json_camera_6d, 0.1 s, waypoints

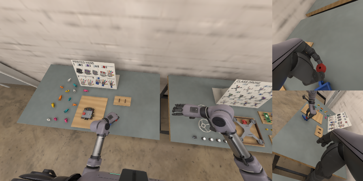R 318 172 628, -1 39 92, -96 -26 11, 96, tips 15 -12 123, 26 105 124, 5 106 125, -16 106 122, -40 102 103. L -187 268 837, 0 40 92, -71 65 -28, 9, tips 14 -28 124, 22 -61 126, 5 -44 67, -12 -41 58, -27 -38 54. Base. Camera 944, 0 -39 -92
{"right": {"position": [0.318, 0.172, 0.628], "rotation": [-0.283, 0.883, -0.374, -0.959, -0.263, 0.105], "gripper": 0.096, "thumb": [0.015, -0.012, 0.123], "index": [0.026, 0.105, 0.124], "middle": [0.005, 0.106, 0.125], "ring": [-0.016, 0.106, 0.122], "little": [-0.040, 0.102, 0.103]}, "left": {"position": [-0.187, 0.268, 0.837], "rotation": [0.708, 0.648, -0.282, -0.706, 0.650, -0.281], "gripper": 0.009, "thumb": [0.014, -0.028, 0.124], "index": [0.022, -0.061, 0.126], "middle": [0.005, -0.044, 0.067], "ring": [-0.012, -0.041, 0.058], "little": [-0.027, -0.038, 0.054]}, "base": [0.000, 0.000, 0.000]}

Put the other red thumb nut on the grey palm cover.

{"right": {"position": [0.317, 0.172, 0.628], "rotation": [-0.290, 0.881, -0.374, -0.957, -0.268, 0.112], "gripper": 0.096, "thumb": [0.015, -0.012, 0.123], "index": [0.026, 0.105, 0.124], "middle": [0.005, 0.106, 0.125], "ring": [-0.016, 0.106, 0.122], "little": [-0.040, 0.102, 0.103]}, "left": {"position": [-0.237, 0.260, 0.841], "rotation": [0.978, 0.194, -0.079, -0.209, 0.900, -0.383], "gripper": 0.000, "thumb": [0.017, -0.043, 0.120], "index": [0.021, -0.046, 0.120], "middle": [0.005, -0.044, 0.063], "ring": [-0.011, -0.041, 0.056], "little": [-0.027, -0.039, 0.051]}, "base": [0.000, 0.000, 0.000]}
